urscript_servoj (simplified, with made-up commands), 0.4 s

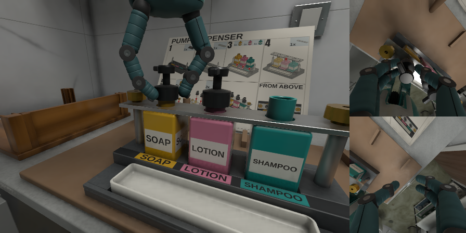R joints 110 81 -83 102 110 -92 111, 456 -288 185, 1 0 -100, 41 -91 0, 33, tips 0 -26 145, 12 24 146, -12 24 147. L joints 127 45 -98 101 -62 73 0, 418 29 139, -1 0 -100, 27 -96 0, 28, tips 0 23 145, 12 -23 146, -12 -22 146. Torso joints 470. Base. Head 4 17. Camera 201 6 166, 95 6 -30, 6 -100 0
right: servoj([1.9274, 1.4062, -1.4430, 1.7803, 1.9123, -1.6083, 1.9381])
right: rq_move(188)
right: set_thumb([0.000, -0.026, 0.145])
right: set_index([0.012, 0.024, 0.146])
right: set_middle([-0.012, 0.024, 0.147])
left: servoj([2.2079, 0.7879, -1.7133, 1.7689, -1.0861, 1.2807, -0.0008])
left: rq_move(198)
left: set_thumb([0.000, 0.023, 0.145])
left: set_index([0.012, -0.023, 0.146])
left: set_middle([-0.012, -0.022, 0.146])
set_torso([0.470])
set_base([0.000, 0.000, 0.0000])
set_head([0.0650, 0.3052])

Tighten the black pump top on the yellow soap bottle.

right: set_index([0.012, 0.025, 0.146])
left: servoj([2.2137, 0.7879, -1.7169, 1.7680, -1.0807, 1.2793, 0.0323])
left: rq_move(181)
left: set_thumb([0.000, 0.028, 0.145])
left: set_index([0.012, -0.026, 0.146])
left: set_middle([-0.012, -0.025, 0.146])
set_base([0.000, 0.000, 0.0001])
